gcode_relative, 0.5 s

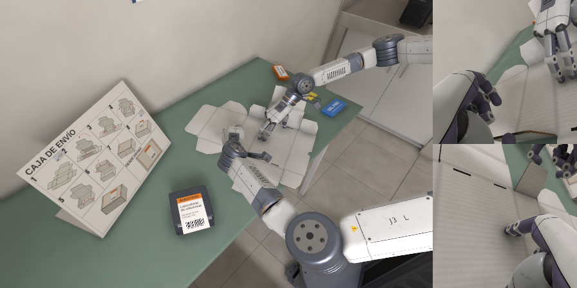R 550 -121 12, 4 2 -100, 42 91 3, 96, tips 14 -15 122, 24 106 124, 5 117 124, -10 40 66, -21 39 59. L 633 60 66, 19 -38 -91, -39 82 -42, 24, tips 17 -21 105, 16 -77 108, 6 -44 74, -10 -40 66, -21 -39 60. Base. Camera 376 631 764, 34 -57 -75, -86 -51 0

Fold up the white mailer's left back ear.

T1 G91 G1 X0.0 Y0.0 Z0.0 A0.0 B0.0 C0.0 S95.5
T1 M100 (thumb) 0.6 2.2 0.0
T1 M100 (middle) 1.6 -10.2 1.4
T2 G91 G1 X4.6 Y-48.9 Z-10.8 A5.8 B3.1 C0.1 S29.2
T2 M100 (thumb) -0.4 4.1 1.8
